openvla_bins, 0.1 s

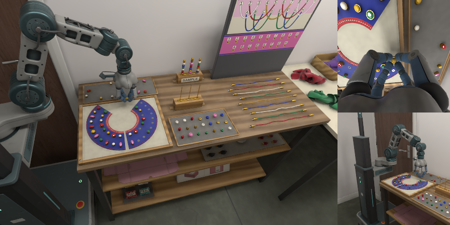R -204 -75 1025, -7 67 74, 60 -57 57, 15, tips 0 -17 157, 18 0 157, 0 16 157, -16 0 157. Base. Camera 787, 7 -67 -74

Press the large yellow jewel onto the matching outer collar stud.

141 138 121 128 128 128 18 128 128 128 128 128 128 128 128 128 127 129 128 128 128 128
